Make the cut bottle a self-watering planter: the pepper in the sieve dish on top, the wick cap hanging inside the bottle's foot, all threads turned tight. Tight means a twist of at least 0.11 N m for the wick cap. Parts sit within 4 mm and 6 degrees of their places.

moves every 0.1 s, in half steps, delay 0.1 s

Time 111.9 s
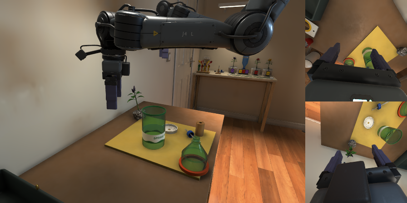C520 R518518479499600499509499400094e603486482 L475545380495600504494496600094e561493368

hold
B504502503
B513509509
B525517518
B536525526
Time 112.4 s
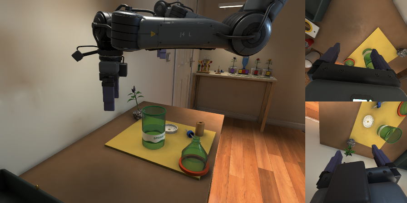C520 R513518477499600499511499401094e599486481 L472545377496600504492496600094e559493367

B544530531
B547532533
B545531533
B540528529
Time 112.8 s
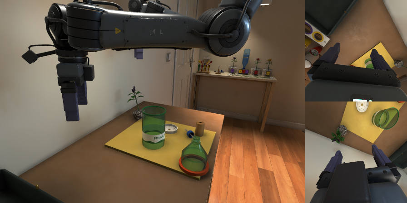C520 R483518460499600499520499402094e571486474 L452544357495600503482496598094e542493357

B533523523
B522515516
B509506507
hold
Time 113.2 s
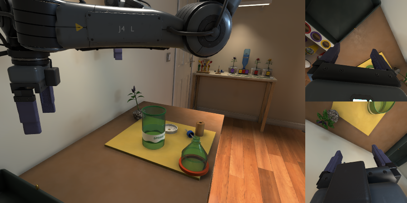C520 R465518448499600499526499404094e549486466 L440544342495600503476496597094e528493347

hold
hold
hold
hold
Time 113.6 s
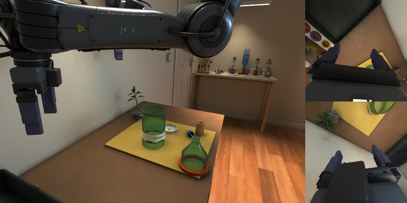C520 R466518448499600499526499404094e549486466 L441545343495600503476496597094e529493347

R515510497500494500500 L518506502500502500500
R531522492500486500460 L541514505500504503500
R554538486499474498460 L568528513499508506500
R567544477499464498460 L583534520501512509500
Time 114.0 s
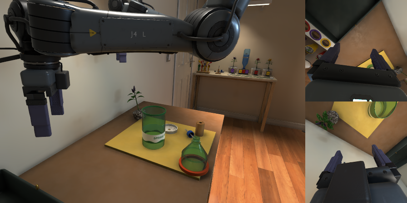C520 R471521447499600498533499406094e552488467 L447547344493600503478496598094e533495348

R576546468499456498460 L590538527501514512500
R577544467499450498468 L591540528499514513500
R577542467499448498500 L589540528498516514500
R577542470496448498500 L585538526497518517500
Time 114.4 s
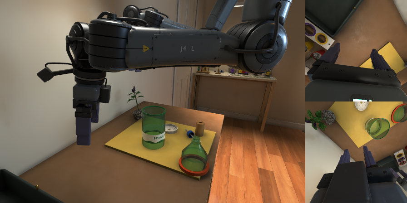C520 R487531441501600498564497423041e567496467 L467555350485599503489495599094e555501346

R575542471495448496500 L586536525498518518500e602476361
R575544474495450496500 L588536523499520520500e585452344
R575546478495452496500 L588536521499520523500e555430339
R573548482495454496500 L588534513497518524500e526422354
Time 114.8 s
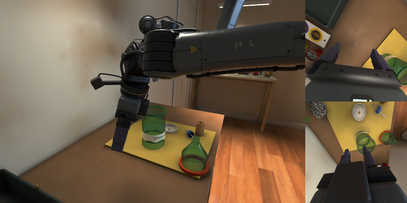C520 R504541435505600495588494454041e583500465 L486563356471596505504496600094e577496317

R571550489495456496500 L587530505496516525500e509428388
R567550494492460496500 L583528500496514525500e509444427
R569554497492462496500 L586526493496514525500e521462461
R569560500492464496500 L588524486495514528500e538474481
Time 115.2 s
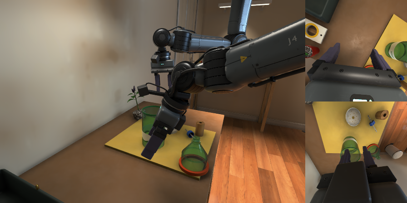C520 R520552432510599493598489485041e598501463 L505570357455589507517501599094e581481293

R570564505493466493500 L592522481494512529500
R567566509493470493500 L591520480492510527500
R563568512491474494500 L591520480494508526500
R559572514491476494500 L593522478496506525500
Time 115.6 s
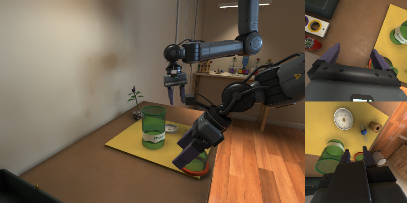C520 R535566434516598490598485511041e612500459 L526574353439579508525510596094e591476291

R552576515491480494500 L593522483496506522500
R545576512494484495500 L592524488497504520500
R531562505495490496500 L573520492498502514500
R516542501 L548514498497502507500
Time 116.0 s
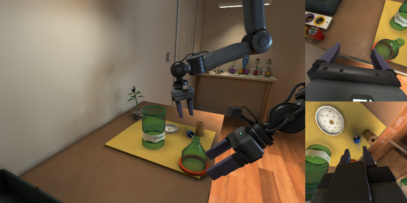C520 R546583436523597487595481526041e618499453 L547580350427568508527517595094e602475296

R503520498500498500500 L519506499
R500506500
hold
hold
R503514498500498500500
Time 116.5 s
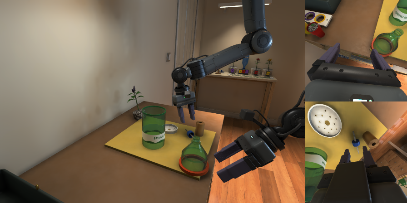C520 R547587436523596486594481528041e617498452 L551581350426567508527518595094e605476299

R507534495500496500500 L500500500
R511554492
R516566491
R514558492
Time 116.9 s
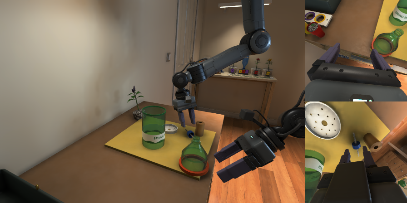C520 R549594435524596487594481529041e615499451 L551581350426567508527518595094e605476299

R510542493500500500460
R505526497
R502514499
hold
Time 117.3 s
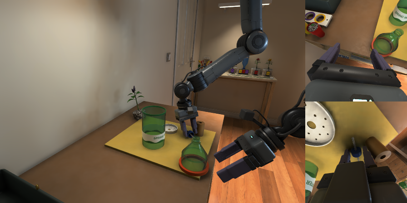C520 R551604434524596487594481529041e612499450 L551581350426567508527518595094e605476299

hold
hold
hold
hold
R502482499
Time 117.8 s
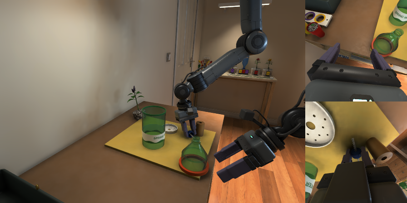C520 R551605434524596487594481529031e611499450 L551581350426567508527518595094e605476299

R503458500
R501432502
R502414499498494501500
R511418485490466510500
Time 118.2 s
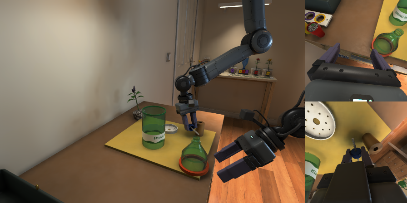C520 R551593434523596487594482530031e617498451 L551581350426567508527518595094e605475299

R524434468478438518500
R534448454473426521500
R531458444473422527500
R526464437473422531500e546480502
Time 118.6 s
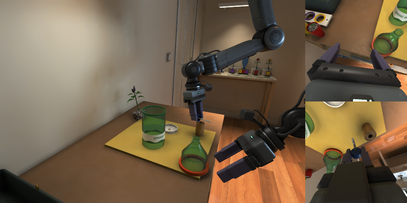C520 R556579426517597481571501570031e629495452 L551581350426567508527518595094e605475299

R523466432474426533500
R516464430475428537500
R508464425476430542500
R498464425478434545500
